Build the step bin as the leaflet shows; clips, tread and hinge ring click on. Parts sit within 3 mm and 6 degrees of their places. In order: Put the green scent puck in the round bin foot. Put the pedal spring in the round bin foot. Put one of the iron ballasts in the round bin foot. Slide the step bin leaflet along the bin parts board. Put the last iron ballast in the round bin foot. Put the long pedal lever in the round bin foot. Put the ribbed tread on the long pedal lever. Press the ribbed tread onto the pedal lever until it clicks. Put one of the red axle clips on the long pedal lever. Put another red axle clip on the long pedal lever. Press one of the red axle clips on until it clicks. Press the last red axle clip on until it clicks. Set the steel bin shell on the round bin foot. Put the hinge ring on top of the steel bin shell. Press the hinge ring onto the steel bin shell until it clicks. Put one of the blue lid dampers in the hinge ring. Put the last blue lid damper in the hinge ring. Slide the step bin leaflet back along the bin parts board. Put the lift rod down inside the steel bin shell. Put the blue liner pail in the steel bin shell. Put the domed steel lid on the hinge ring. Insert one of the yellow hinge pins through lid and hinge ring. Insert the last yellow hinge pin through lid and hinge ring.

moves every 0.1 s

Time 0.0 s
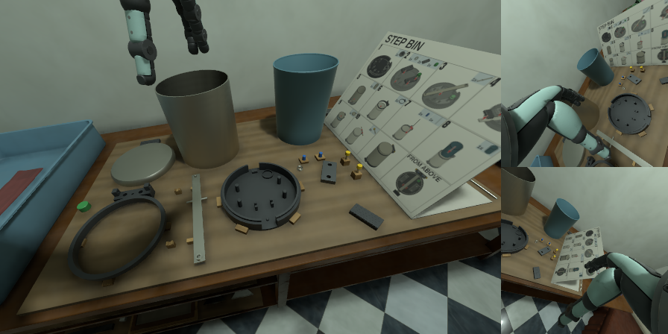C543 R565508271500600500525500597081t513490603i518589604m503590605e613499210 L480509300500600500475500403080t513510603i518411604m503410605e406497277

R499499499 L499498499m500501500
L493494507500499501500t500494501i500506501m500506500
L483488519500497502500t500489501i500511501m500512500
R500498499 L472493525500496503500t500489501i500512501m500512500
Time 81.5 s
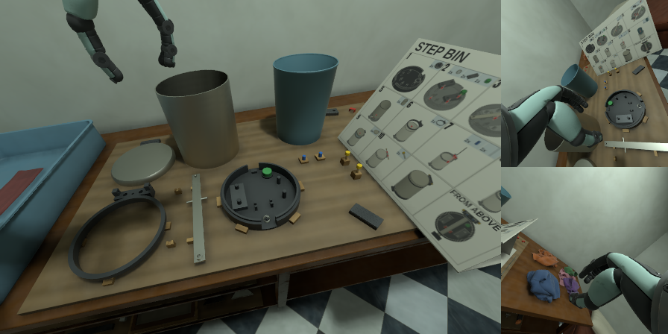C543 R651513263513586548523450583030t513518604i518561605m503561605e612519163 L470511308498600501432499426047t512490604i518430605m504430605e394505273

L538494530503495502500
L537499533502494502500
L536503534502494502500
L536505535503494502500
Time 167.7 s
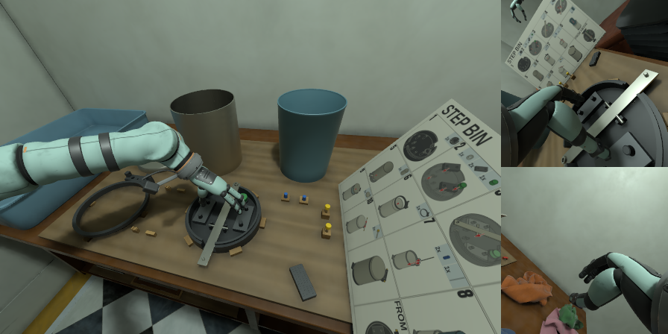C540 R653516267513586549523450583030t513518604i518561605m503561605e612518166 L474593324504600504404503527080t512511603i518411604m503410605e392539289

R498474496e503475499 L499475498e501493497
R499471498e504474501 L499471499e503491497
R500475500e503475501 L499475499e504490497
R499479501e503477500 L500480500e504489497
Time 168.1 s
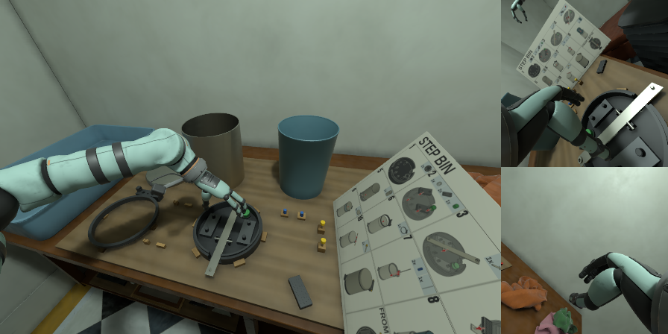C536 R655517274513586549523449583030t513518604i518561605m503561605e615520172 L476595332505600505404504527080t512511603i518411604m503410605e394547295

R499479500e503478500 L500480500e505488497
R500478499e502478499 L499479499e504488497
R499479499e502479500 L499480499e504488497
R499481500e503480500 L499481499e505489498
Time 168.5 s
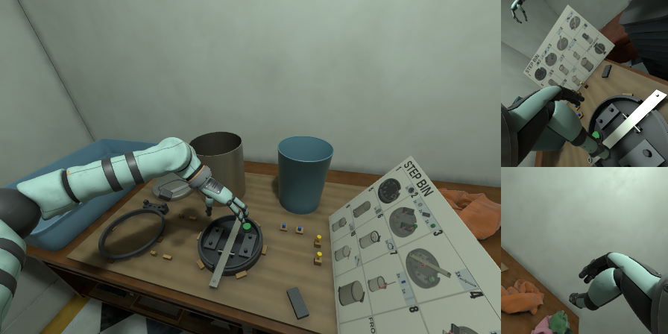C534 R657520280513586549524449583030t513518604i518561605m503561605e617522178 L478598338505600504404504527080t512511603i518411604m503410605e397554300

R499480501e503479501 L499480500e505489497
R499479500e503479501 L499480500e506489497
R499480500e503479502 L500480499e506490497
R500482501e502479501 L499483499e506491497
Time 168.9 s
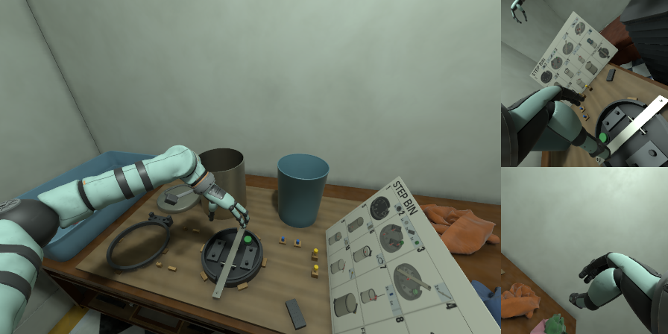C531 R658523285513586549524449583030t513518604i518561605m503561605e619523182 L480601343505600504404504528080t512511603i518411604m503410605e401559303

R500488501e501480501 L499489500499500501500e506494498
R499495501499500500500e501489501 Le506502499
L499499500500500500500
L499499500
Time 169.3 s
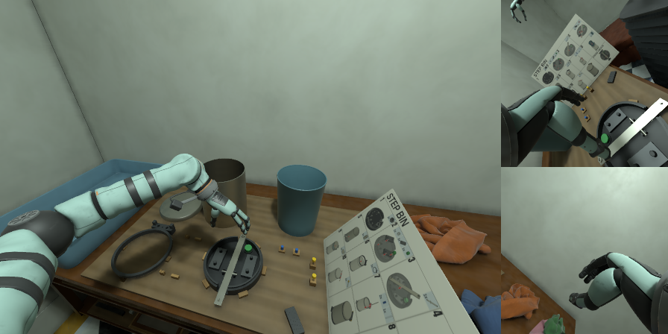C530 R660528289513587548524450583030t513518604i518561605m503561605e621525186 L481606347504600503404503528080t512511603i518411604m503410605e404566307

hold
hold
hold
hold
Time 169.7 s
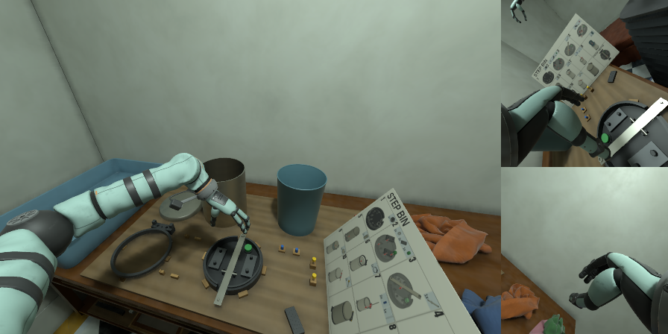C530 R659527289513587548524450583030t513518604i518561605m503561605e621525186 L481605347504600503404503528080t512511603i518411604m503410605e403566306

L512507487500495500500t500491501i500508501m500504500
L526517475499491500500t500485501i500514501m500510500
L533521470499489500500t500484501i500515501m500512500
L535522467499488501500t500486500i500513500m500512500
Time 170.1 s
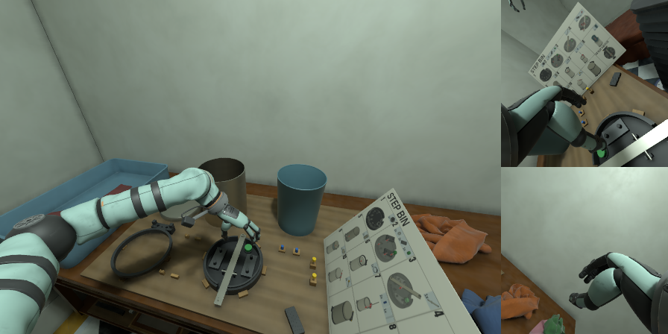C530 R659527289513587548524450583030t513518604i518561605m503561605e621525186 L488611340503600503402503519069t513500604i518421605m503417605e404569306

L536523466499488501500t500494500i500507500m500512500
L536523466499488500500t500494500i500505500m500512500
L536523466499487500500i500501500m500499500
L535523467499487500500t500491500i500505500m500499500
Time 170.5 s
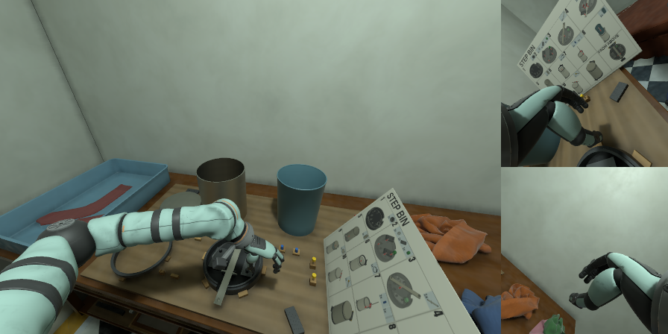C530 R659527289513587548524450583030t513518604i518561605m503561605e621525186 L507623323501600501400501497046t513490604i517431605m503431605e412575309

L533522469499488500500t500499500i500502500m500503500
L531521471500489500500t500497500i500502500m500503500
L522519479500491500500t501491498i500507499m500506499
L512517487500493500500t500501500i500501500m500503500
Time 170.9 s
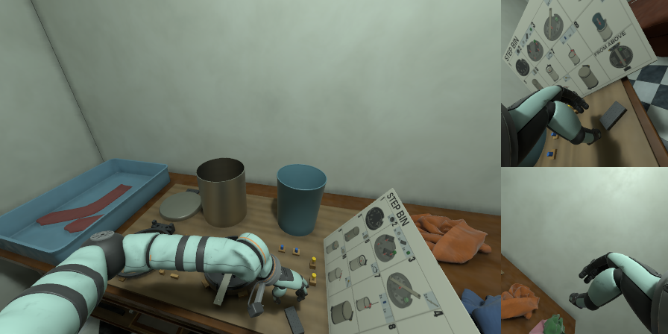C530 R659527289513587548524450583030t513518604i518561605m503561605e620525186 L520634312500600500402500481039t513485604i517435605m503432605e423585309

L504509495t500502500
hold
hold
hold
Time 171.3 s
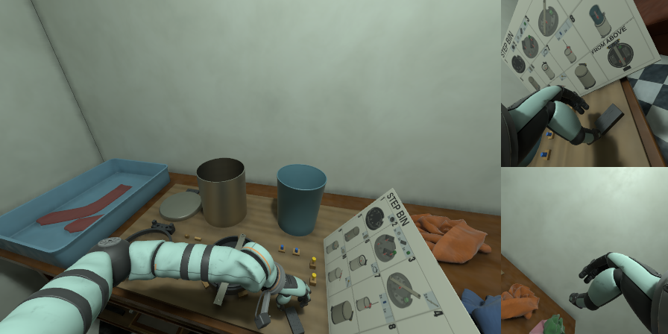C530 R659527289513587548524450583030t513518604i518561605m503561605e620525186 L521636310500600501403500478039t513486604i517435605m503434605e425588309

L502506493499498500500
L504513488499497500500
L503516490
L501516494500499500500
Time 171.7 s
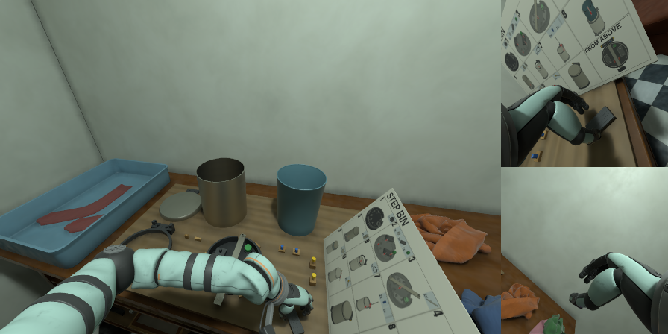C530 R659527289513587548524450583030t513518604i518561605m503561605e620525186 L523642307500600500403500475039t513487604i517435605m503434605e426592307

L500514497
L499513498
L499507499
hold
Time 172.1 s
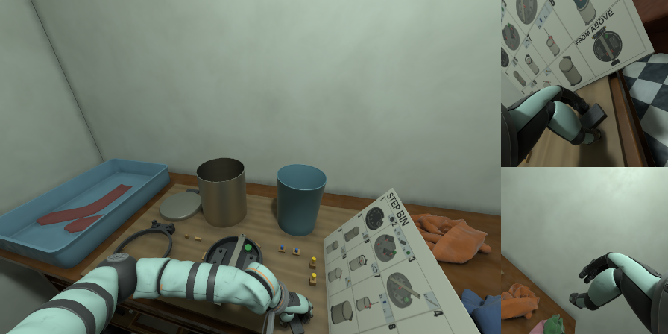C530 R659527289513587548524450583030t513518604i518561605m503561605e620525186 L523647306500600499403499475039t513487604i517435605m503434605e427596305

hold
Lt500498500i500502500m500503500
Lt500496500i500505500m500505500
Lm500505500
Lt500496500i500505500m500505500
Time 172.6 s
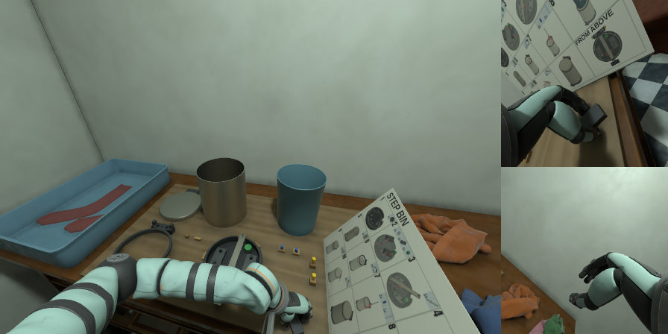C530 R659527289513587548524450583030t513518604i518561605m503561605e620525186 L523647306500600499403499475032t513483604i517439605m504439605e427596305

Lt500496500i500504500m500505500
Li500504500m500505500
Lt500497500i500504500m500505500
Lt500501500i500505500m500501500
